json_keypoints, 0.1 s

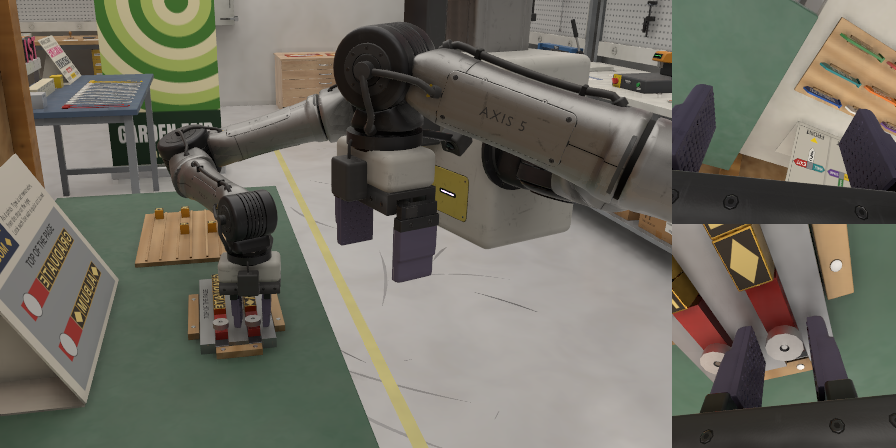R 364 -82 41, 0 0 -100, -90 43 0, 34. L 380 331 309, 0 0 -100, 0 100 0, 94. Base. Camera 706 846 551, -44 -83 -34, -88 47 0
{"right": {"points": [364.2, -82.8, 160.9, 388.8, -94.0, 40.9, 339.7, -70.8, 41.0]}, "left": {"points": [380.2, 331.4, 429.4, 380.1, 388.4, 309.4, 380.2, 274.4, 309.4]}, "base": [0.0, 0.0, 0.000]}

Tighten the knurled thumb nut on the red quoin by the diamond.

{"right": {"points": [364.8, -83.0, 160.9, 391.5, -81.0, 40.8, 337.3, -84.3, 41.0]}, "left": {"points": [380.3, 331.2, 429.7, 380.2, 388.1, 309.7, 380.2, 274.1, 309.7]}, "base": [0.0, 0.1, 0.000]}
